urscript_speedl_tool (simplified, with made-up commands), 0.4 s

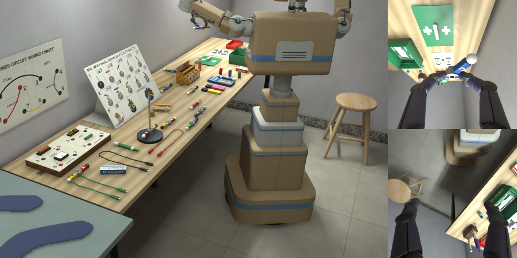R 654 665 2495, 0 100 0, -100 0 -8, 126, tips 0 -74 146, 0 74 147. L 69 683 2569, 22 85 47, -91 0 42, 18, tips 0 17 145, 0 -18 146. Base. Camera 910, 2 49 87, 100 -3 0

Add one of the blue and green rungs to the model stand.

right: speedl(in_tool([-0.001, 0.000, 0.000, 0.00, 0.00, 0.00]), a=5)
right: rq_move(0)
right: set_thumb([0.000, 0.000, 0.000])
right: set_index([0.000, 0.000, 0.000])
left: speedl(in_tool([0.002, -0.007, -0.015, 0.02, 0.00, 0.02]), a=5)
left: rq_move(248)
left: set_thumb([0.000, 0.000, 0.000])
left: set_index([0.000, 0.000, 0.000])
set_base([0.000, 0.000, 0.000])
